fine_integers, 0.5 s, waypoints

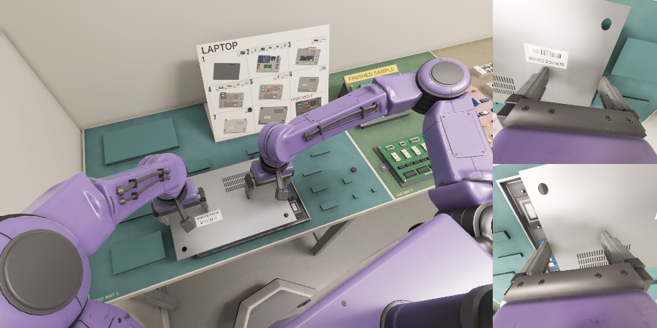R 407 -67 57, 1 5 -100, 19 98 6, 94. L 451 156 59, 0 -5 -100, 19 98 -5, 94. Base. Camera 149 166 712, 46 -29 -84, -51 -86 2
40739,-6655,5746,3051,31182,870,9400,45091,15615,5883,2996,31224,-860,9400,0,0,0

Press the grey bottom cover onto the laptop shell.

40662,-6317,5409,3089,31195,1046,9400,44842,15122,5432,3038,31250,-1155,9400,-1,0,3
